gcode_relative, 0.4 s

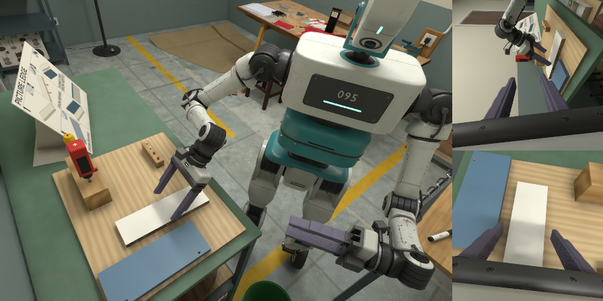R 430 -389 65, 48 -33 -81, -56 -83 1, 100. L 446 -34 203, -5 -99 -10, -14 10 -98, 50. Base. Camera 814 -132 757, -69 -17 -70, -34 93 10

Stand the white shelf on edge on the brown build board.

T1 G91 G1 X2.1 Y-0.7 Z-7.3
